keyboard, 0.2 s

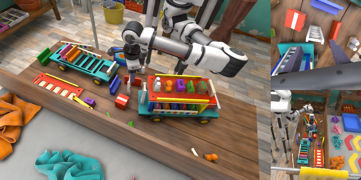R 13 543 466, 0 100 1, -21 -1 98, 60. Base. Camera 721, 5 82 57, 100 -6 0

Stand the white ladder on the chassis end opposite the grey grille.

> a1 f2 s1 e4
